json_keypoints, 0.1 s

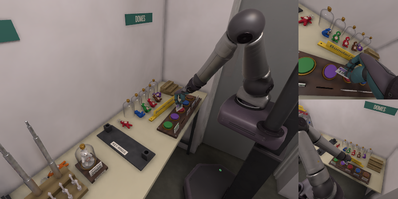R 401 117 959, -5 -1 -100, 100 -4 -5, 0, tips 15 42 123, 24 53 125, 7 53 125, -10 43 56, -22 42 51. Base. Camera -43 797 1499, 62 -57 -54, -68 -73 0
{"arm": {"points": [406.3, 117.8, 1078.9, 390.9, 117.3, 959.5, 410.8, 116.5, 958.5], "thumb": [14.9, 42.4, 123.3], "index": [24.0, 53.2, 125.0], "middle": [6.6, 53.5, 125.1], "ring": [-10.3, 42.7, 55.8], "little": [-21.8, 41.5, 51.0]}, "base": [0.0, 0.0, 0.000]}

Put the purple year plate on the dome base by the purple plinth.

{"arm": {"points": [361.3, 136.3, 1056.4, 346.2, 132.4, 937.0, 365.9, 135.9, 936.1], "thumb": [23.0, 87.5, 91.3], "index": [17.1, 28.3, 110.8], "middle": [3.4, 27.6, 107.2], "ring": [-10.6, 42.2, 56.2], "little": [-21.1, 40.7, 52.0]}}
